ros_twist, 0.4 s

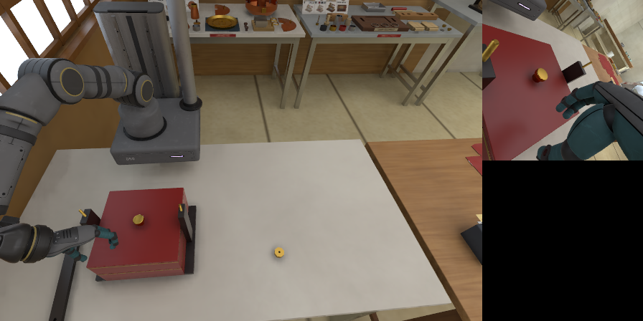R 516 -30 192, 9 9 -99, -44 90 4, 48, tips 13 9 104, 20 70 105, 6 70 105. Base. Camera 737 255 754, -63 9 -77, 10 99 4

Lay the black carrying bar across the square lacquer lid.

twist: {linear: {x: -0.023, y: -0.211, z: -0.116}, angular: {x: -0.10, y: 0.10, z: -0.37}}
gripper: {position: 0.049}
thumb: {thumb_x: 0.000, thumb_y: 0.000, thumb_z: 0.000}
index: {index_x: 0.000, index_y: 0.000, index_z: 0.000}
middle: {middle_x: 0.000, middle_y: 0.000, middle_z: 0.000}
cmd_vel: {linear: {x: 0.000, y: 0.000}, angular: {z: 0.000}}
